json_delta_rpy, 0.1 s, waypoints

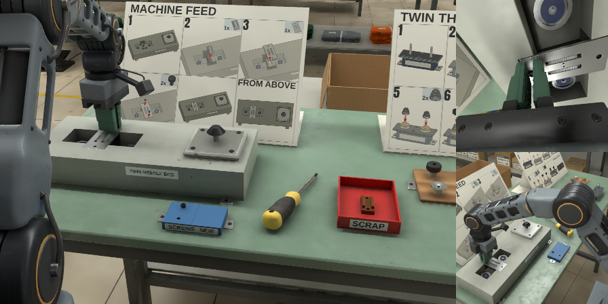R 576 70 74, -1 0 -100, -99 16 1, 7. Base. Camera -324 -314 516, 87 13 -48, 15 -99 -1

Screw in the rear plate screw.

{"arm": {"position": {"x": 0.2, "y": 0.5, "z": 0.1}, "rotation": {"roll": -0.1, "pitch": -0.5, "yaw": -28.5}, "grip": 0.18}, "base": {"forward": 0.9, "left": 0.0, "turn_left": 0.0}}
